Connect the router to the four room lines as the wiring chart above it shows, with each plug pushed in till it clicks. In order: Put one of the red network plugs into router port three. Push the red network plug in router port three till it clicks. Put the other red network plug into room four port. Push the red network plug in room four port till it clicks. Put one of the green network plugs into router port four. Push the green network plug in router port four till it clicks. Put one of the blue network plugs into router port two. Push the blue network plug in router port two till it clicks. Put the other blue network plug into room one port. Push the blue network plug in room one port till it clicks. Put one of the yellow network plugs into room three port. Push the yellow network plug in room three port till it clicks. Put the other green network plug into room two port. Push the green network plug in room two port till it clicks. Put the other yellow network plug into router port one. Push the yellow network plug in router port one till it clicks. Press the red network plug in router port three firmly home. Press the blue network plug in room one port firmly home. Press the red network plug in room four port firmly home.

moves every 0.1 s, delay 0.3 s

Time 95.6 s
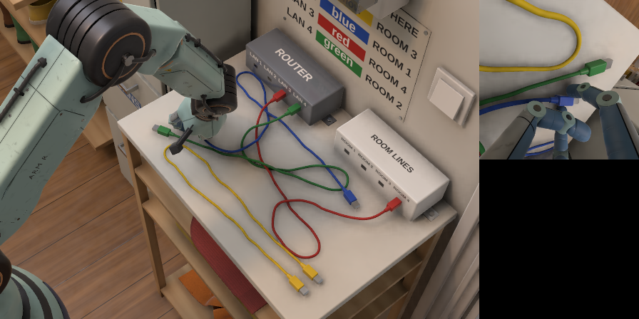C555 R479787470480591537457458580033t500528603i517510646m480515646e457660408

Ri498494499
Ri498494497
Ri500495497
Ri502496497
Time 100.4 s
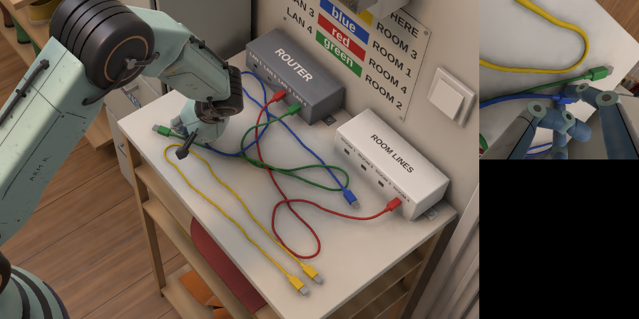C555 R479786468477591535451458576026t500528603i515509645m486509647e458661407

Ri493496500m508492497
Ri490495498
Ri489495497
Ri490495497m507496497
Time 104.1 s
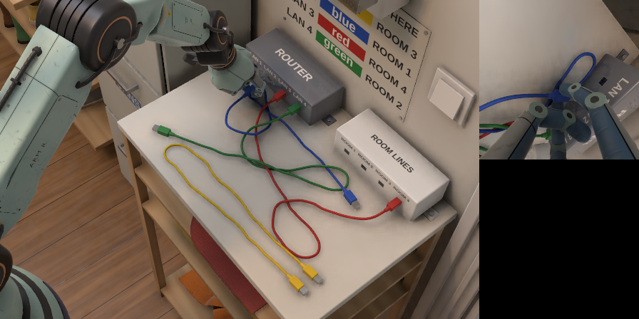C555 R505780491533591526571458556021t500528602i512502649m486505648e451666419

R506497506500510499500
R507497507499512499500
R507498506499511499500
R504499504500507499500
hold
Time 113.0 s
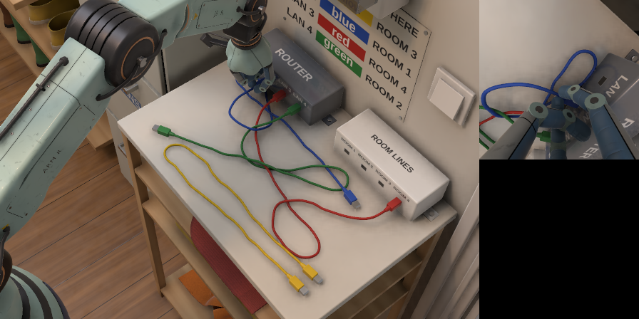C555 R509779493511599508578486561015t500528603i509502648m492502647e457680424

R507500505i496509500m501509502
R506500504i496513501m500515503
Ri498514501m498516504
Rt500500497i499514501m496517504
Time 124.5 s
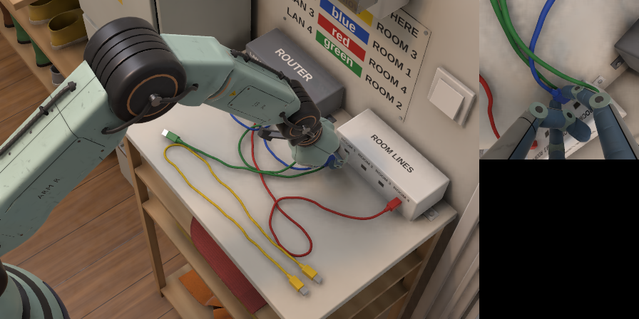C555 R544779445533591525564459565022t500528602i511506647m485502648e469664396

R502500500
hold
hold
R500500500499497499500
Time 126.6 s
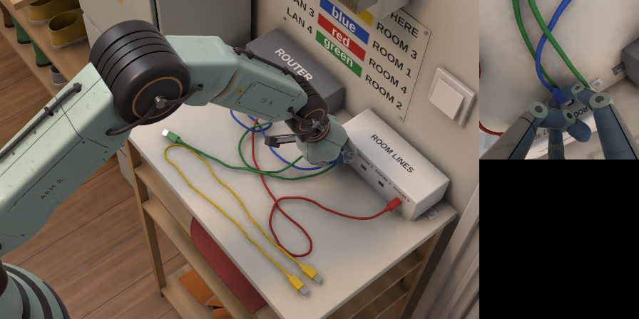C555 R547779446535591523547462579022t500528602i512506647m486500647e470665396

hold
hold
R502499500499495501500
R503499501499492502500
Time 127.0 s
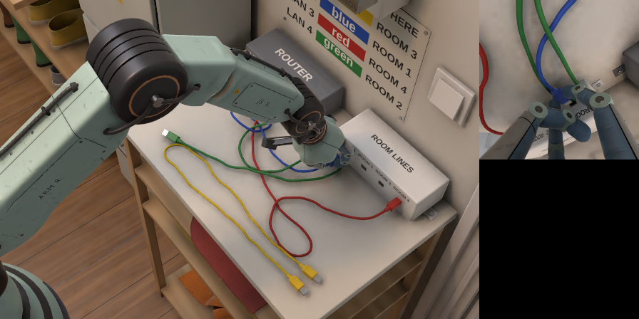C555 R546779445535591523547462579022t500528602i512506647m486500647e470664396

R504499502500494501500
R504499502
R503500502
R503500502
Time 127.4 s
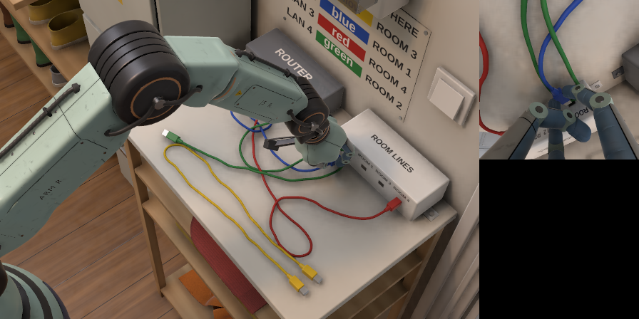C555 R547779445532592524543463582022t500528602i512506647m486500647e470665396

R503500502
R503500502
hold
hold
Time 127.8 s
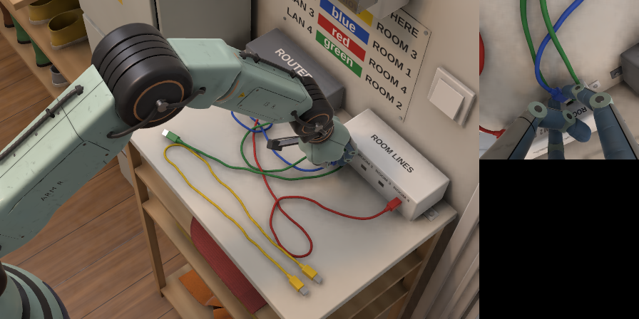C555 R548778446531592525541463583021t500528602i512506647m487499647e471666396

hold
hold
hold
hold
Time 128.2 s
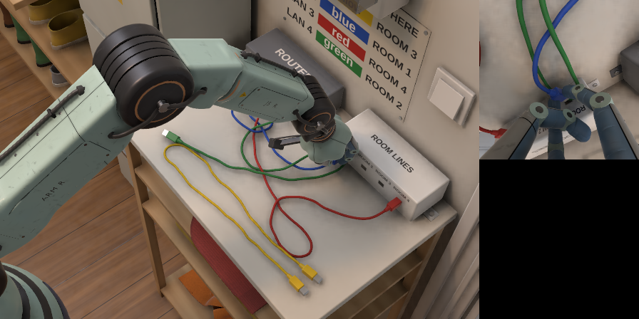C555 R549778447532592525541463583020t500528602i512506647m488498646e471666396

hold
R498500498
R496500497
R495500496
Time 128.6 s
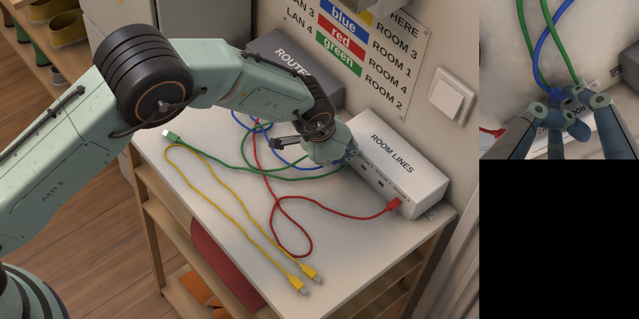C555 R549778447532591525541463583020t500528602i512507647m488498646e471666396

R495500497
R497500498
hold
hold
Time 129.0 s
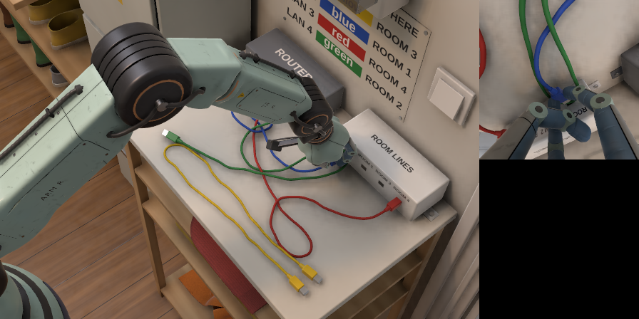C555 R547778446532591525541463583020t500528602i511508647m488498646e471665396

hold
hold
hold
hold
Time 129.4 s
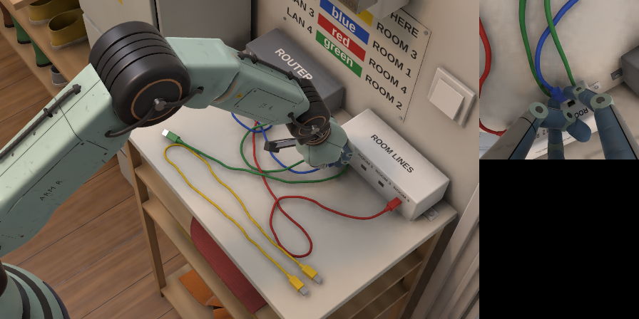C555 R547778445532591525541463583021t500528602i511509648m487499646e471665395

R502500501500498500500
R504501502500497500500
R505501503
R504500503
R503500503
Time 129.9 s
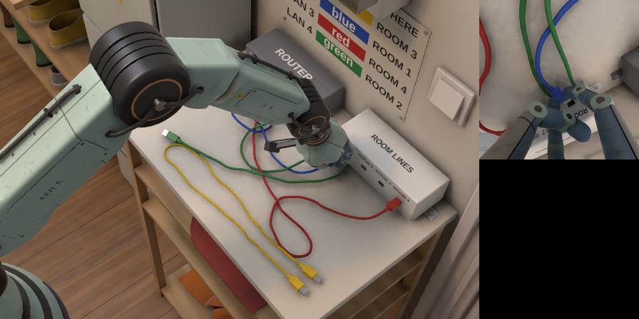C555 R547778445531591525540463584021t500528602i511509648m487499646e471665395

R503500503
R503500503
hold
R501500502
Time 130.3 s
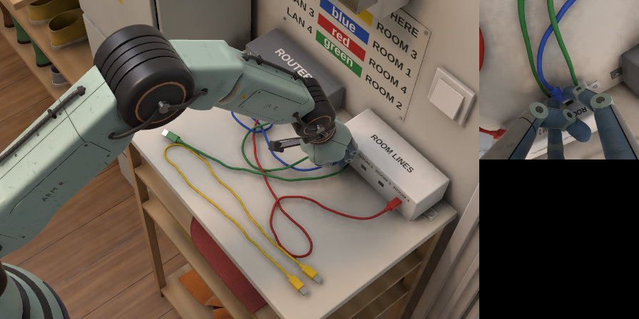C555 R549779446531592526539463584021t500528602i512508648m488497645e472667396

R501500501
hold
hold
hold
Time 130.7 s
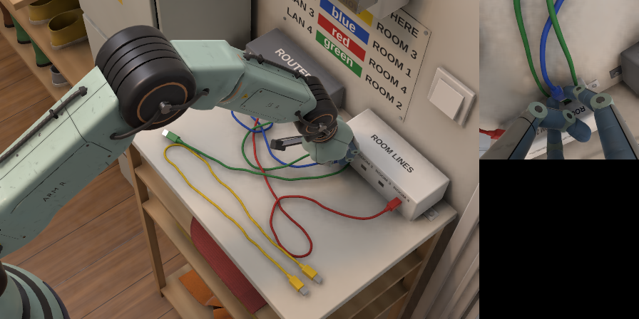C555 R549779447531592526539463584021t500528602i512508648m489496645e472667396

hold
hold
hold
R498500498
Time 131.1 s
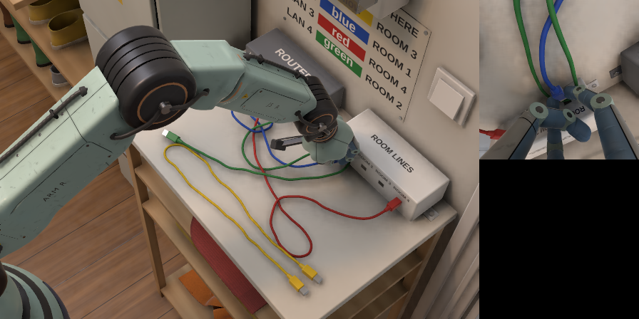C555 R549779447531592526539463584021t500528602i512509648m489496645e472667396

R496500497
R495500496
R495500496
hold
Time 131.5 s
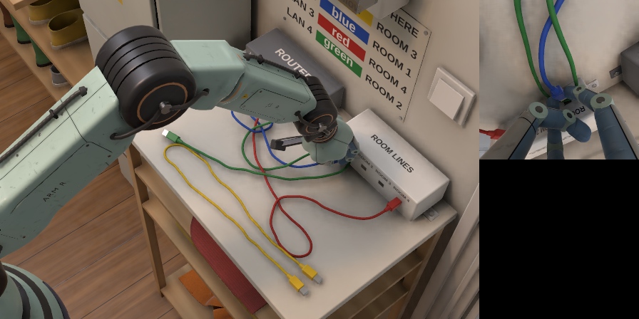C555 R549779447531591526539463584021t500528602i512509648m489496645e472667396

hold
hold
hold
R496499496501508500500
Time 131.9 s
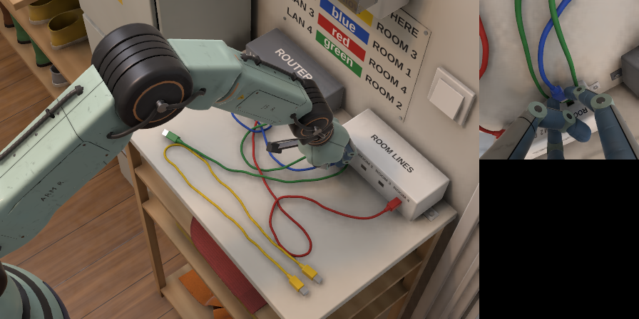C555 R547779445531591526539463584021t500528602i511510648m488497646e471665395

R492498492502516499500
R492498492502519499500
R494499492502520499500
R496500493501521499500
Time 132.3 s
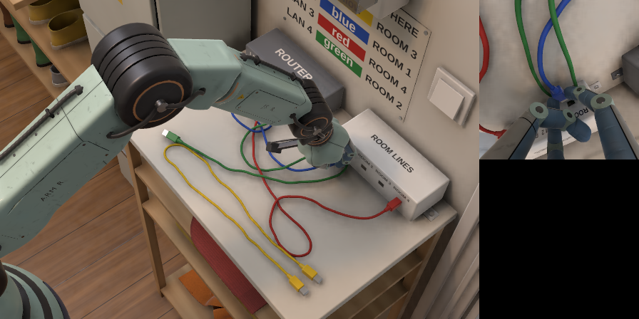C555 R547779445532591525543462582021t500528602i511510648m488497646e471665395

R496500493501521499500
R497500493501521499500
R498501492501521498500
R500501493501521498500
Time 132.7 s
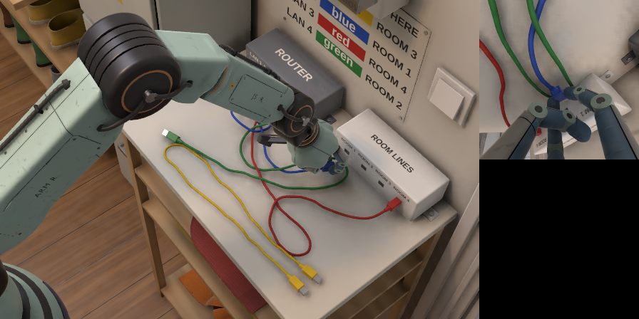C555 R544778441540590517564459565021t500528602i511510648m488497646e467661396

R501502493501521498500
R502503494501521498500
R502504495501520498500
R503504495501520498500
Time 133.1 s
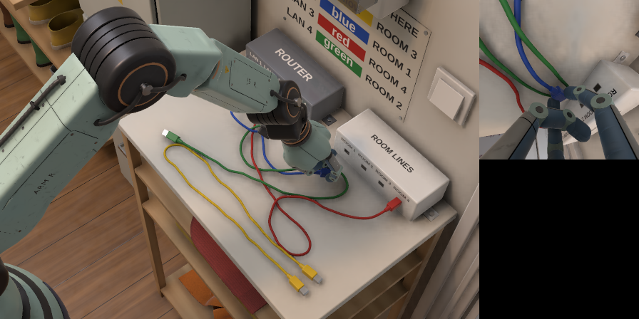C555 R543778438545589506580457542021t500528602i511510648m488498646e466661398

R503505495501521498500
R503506495500521497500
R504506496500520497500
R504507496500519498500
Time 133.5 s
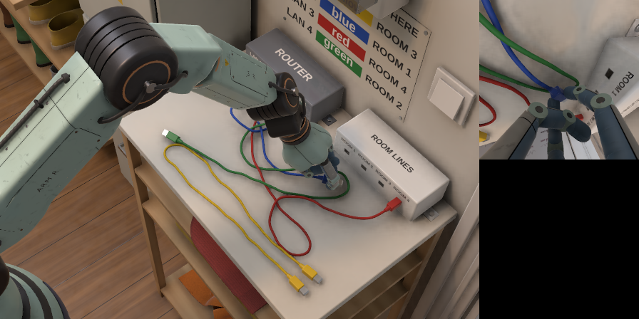C555 R545780435547588493587454515021t500528602i511509648m488498646e466664401

R504507495500516498500
R503505497500509499500
hold
hold
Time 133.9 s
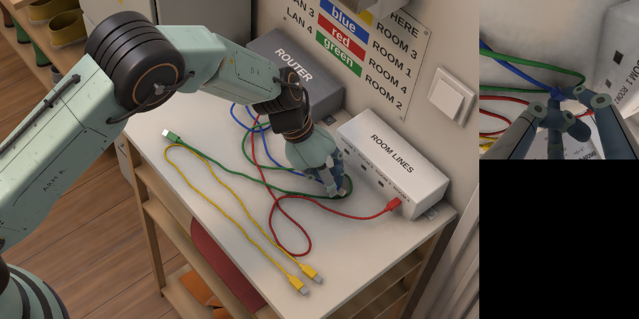C555 R546783432546586480586451488021t500528602i511509648m487498646e468670405

hold
hold
R499500503498501500500
R497502505496503499500
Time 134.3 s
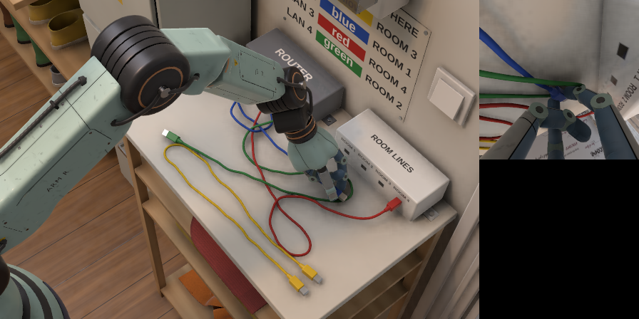C555 R547784431545586476585450481021t500528602i511509648m488498646e469672406

R497504506495503499500
R498505505496502500500
R499503502497501500500
hold
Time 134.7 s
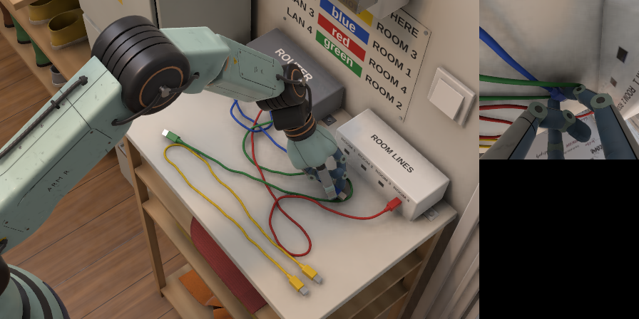C555 R546784433545585472584449481021t500528602i511509648m488498646e469675409

hold
hold
Rt500499497i506503500m493504499
Rt500499498i508505500
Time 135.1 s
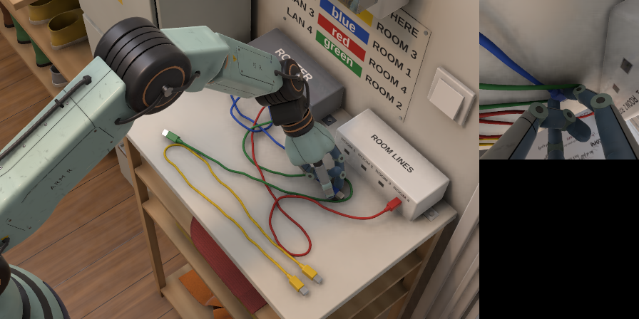C555 R546785433545584468584448482021t500528602i511509648m488498646e469676410

Rt500500499m493504499
Ri505502500m492507500
Rt500500501i501499499m497507501
Rt500500502i499497500m501506502
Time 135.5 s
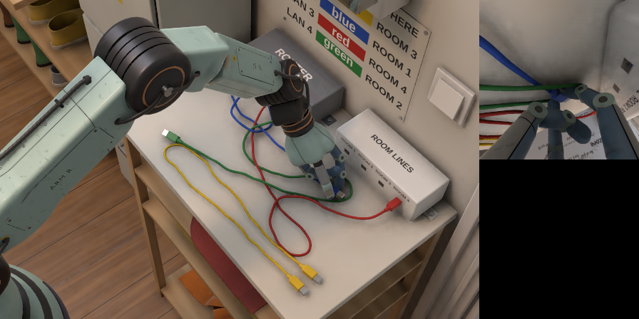C555 R546785433545584468584448482026t500528600i515511647m484500645e469676410

Ri499498500m503504502
Rm503502501
Ri500499499
hold
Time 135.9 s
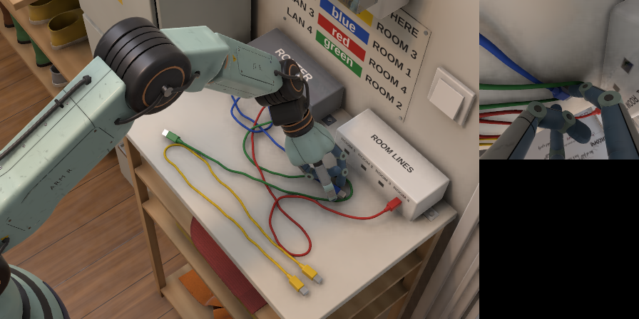C555 R546785433545584468584448482033t500528601i518512647m479508646e469676410

hold
hold
R499501502504506501500
R498501503508512501500
R498501503510514501500
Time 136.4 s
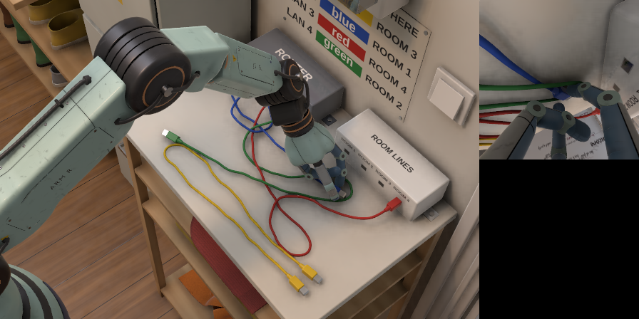C555 R546785433545584468584448482031t500528603i518511646m482510647e469676410

R499500503510514501500
R498500503510513501500
R498501503509512500500
R499501502506507500500
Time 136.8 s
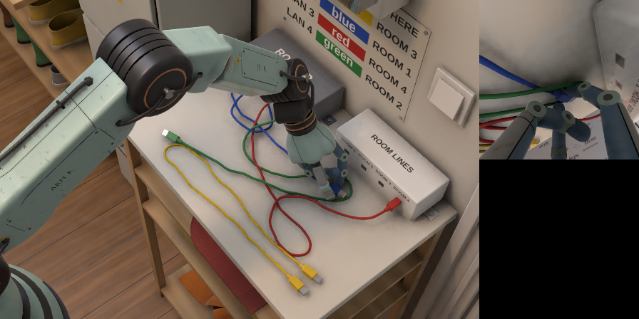C555 R545786435538588471580453462031t500528602i518511646m482510647e470677409

hold
hold
R500499501500499500500m500501500
R500499501500498500500
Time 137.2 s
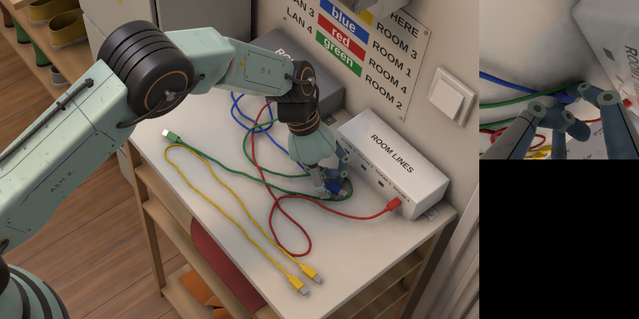C555 R544786436534591476574458447030t500528603i518511646m482510647e470676408

R500499501500498500500
hold
hold
hold
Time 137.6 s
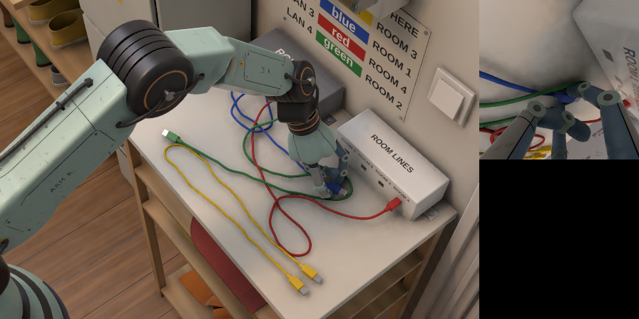C555 R544786436535591476575458448031t500528602i518511646m482511647e470675408

Ri493496501m508495500
Ri491495499m509494498
Ri490494498m510494498
Ri488493495m512493495
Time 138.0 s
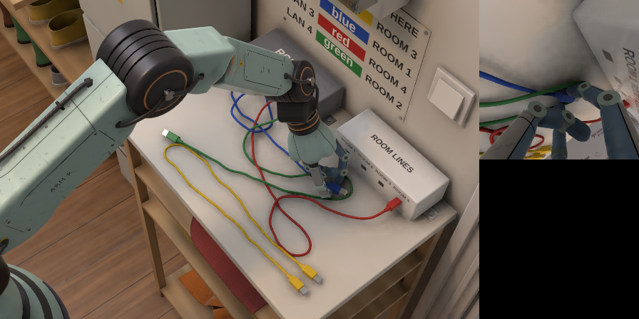C555 R544786436535591476575458448029t500528602i517510647m483510647e470675408

Ri487493494m513494495
Ri487495494m512496495
R500501500
hold
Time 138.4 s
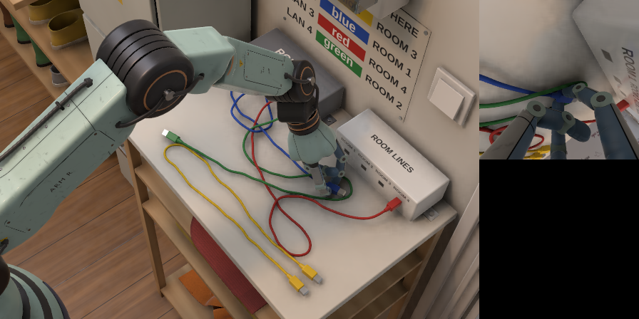C555 R544786436535591476575458448021t500528603i513505647m487505647e470675408

Ri488497495
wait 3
R504493492500504500500
R508486483500510500500
R511486472500515500500
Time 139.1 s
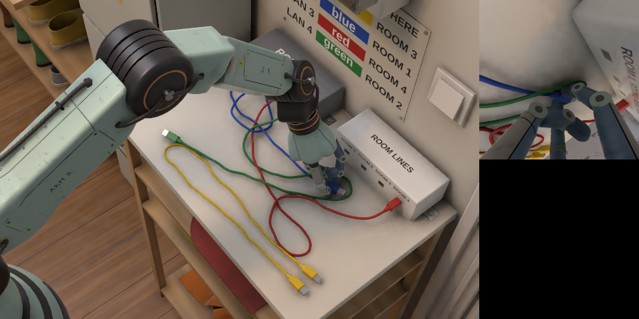C555 R544785436535591476575458449021t500528603i513505647m487504647e470675407

R510492464499517500500
R502494460499507500500
R491493463500494500500
R483493476500484500500
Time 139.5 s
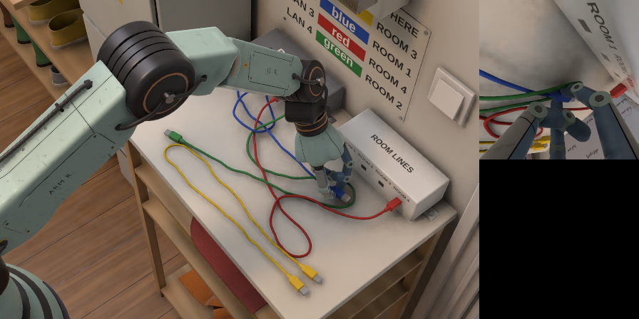C555 R548781427531591471565458437021t500528602i513504647m487503647e472673403

R480496491500479500500
R481497501500478501500
R484498504500478501500
R486498505500478501500
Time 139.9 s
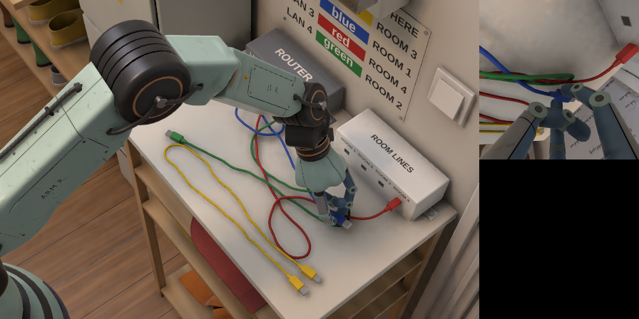C555 R545779414533591473570458442021t500528603i513504647m487503647e470664397

R487498507501477502500
R489498509501477503500
R491498510501478503500
R493499511500478503500
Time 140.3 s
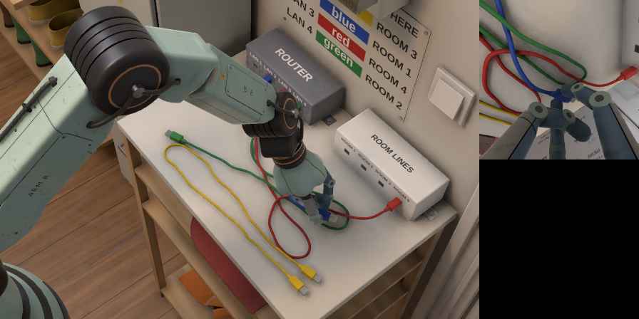C555 R537778416540591486585458469021t500528602i513504647m487503647e464656394

R495499512500477503500
R495500512500477503500
R496500512500477503500
R497500514500477503500
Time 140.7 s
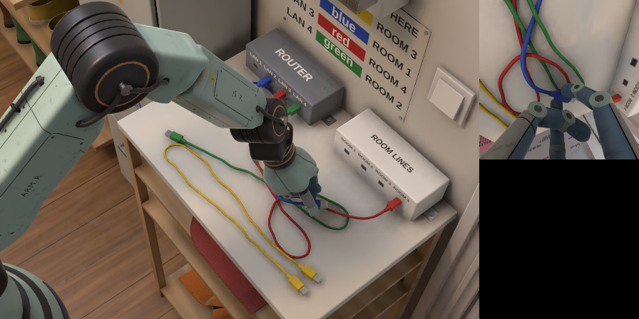C555 R533777422538592501592462503021t500528602i513504647m487503647e462653391

R499501516500477502500
R503502523501476499500
R507503529502477497500
R514504531503481497500
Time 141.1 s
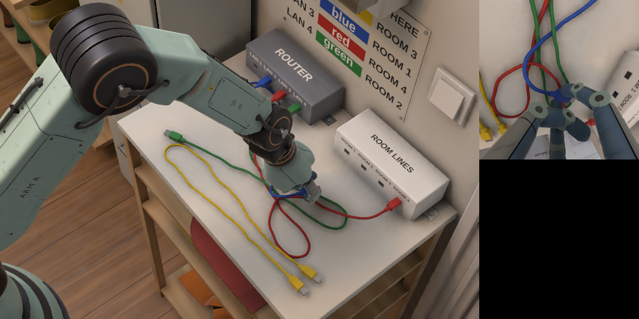C555 R531777428532594513587465534021t500528602i513504647m487503647e463653390

R519507529503485497500
R520507523503491497500
R515505515502496498500
R509502508
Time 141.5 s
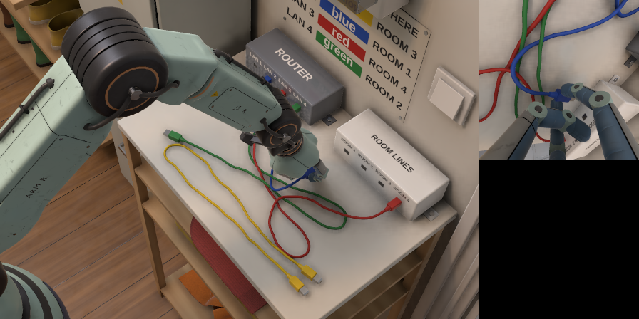C555 R535778438530592523574462556021t500528602i513504647m487503647e465657393

hold
R500500500501500499500
hold
hold
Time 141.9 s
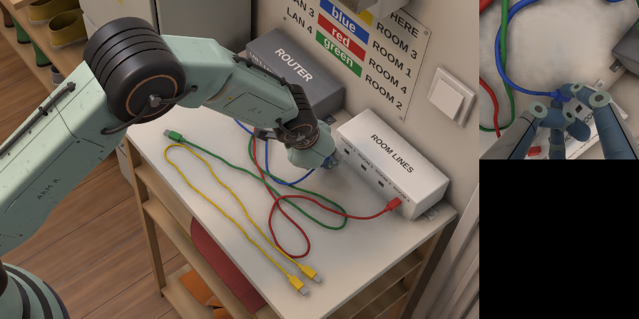C555 R541780446531591528567459561021t500528603i513504647m487503647e469663395

R505498500500504500500
R509497499500507500500
R511496499499508500500
R510497499499508499500
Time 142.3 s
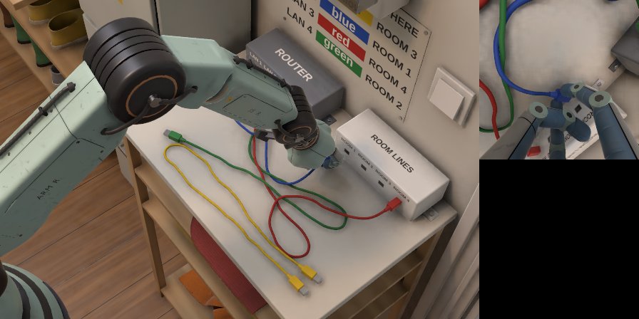C555 R541780446531591529567458561021t500528602i513504647m487503647e469663395

R506498499
hold
R500499500500501500500
R500500500
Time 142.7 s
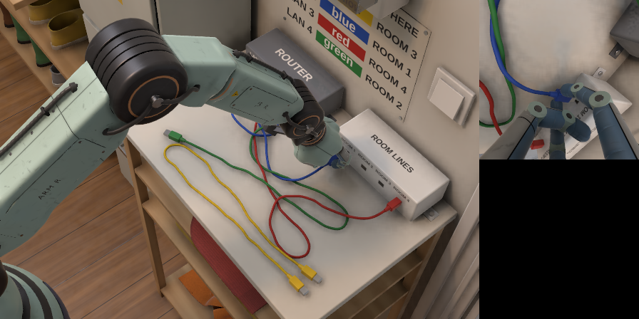C555 R546779445534591524573458553021t500528602i513504647m487503647e470664396

hold
hold
hold
hold
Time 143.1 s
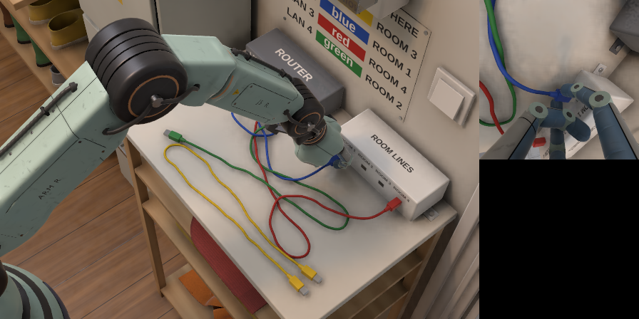C555 R546778445535591524574458552021t500528602i513504647m487503647e470664396

hold
R501501501500499500500
R501501501501498500500
R502501501
R503500502
R503500502
R503500502
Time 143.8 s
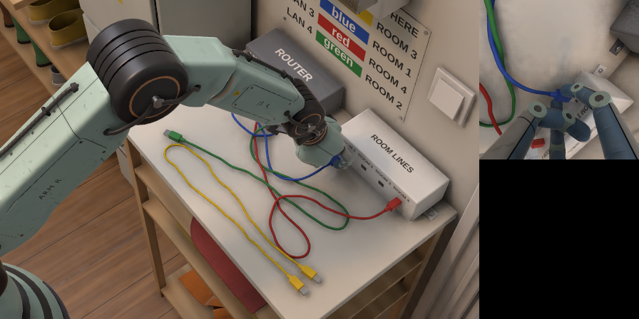C555 R547779445535590525573457553021t500528603i513504647m487503647e470664396

R503500502
R503499503
R504499503
R505499504
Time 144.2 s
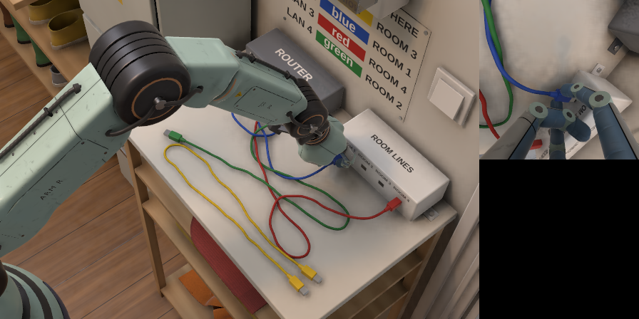C555 R548779446535590525573457553021t500528602i513504647m487503647e471665396

R505500504
R505500505500500500500
R505501504
R503501502
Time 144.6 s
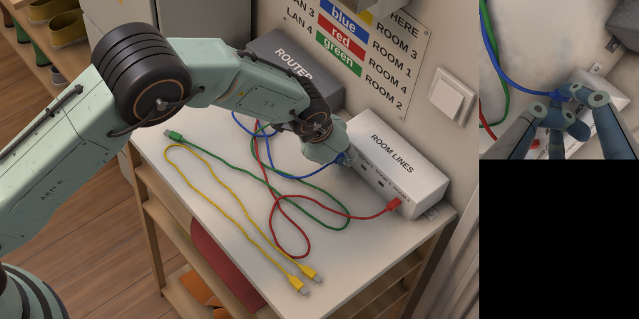C555 R549778447535590525573457553020t500528602i513501646m487501646e471666397

R500500500
R498500498
R498501498
hold
